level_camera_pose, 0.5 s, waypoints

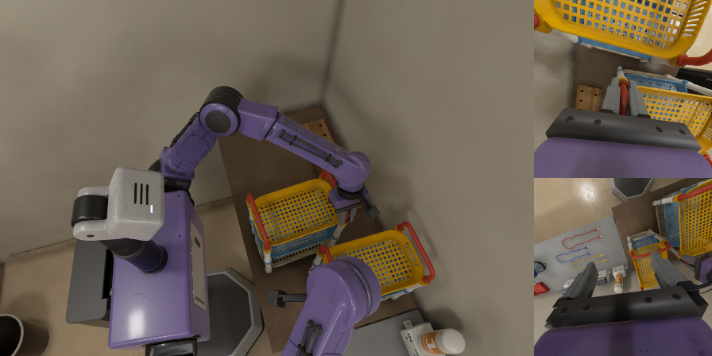R 89 653 72, 0 100 0, -15 0 99, 94. L 207 891 348, 7 97 -22, -95 -1 -33, 16. Base. Camera 2051, -2 88 47, 100 2 0
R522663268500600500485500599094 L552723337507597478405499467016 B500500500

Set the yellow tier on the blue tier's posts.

L552726337507597478406499467040
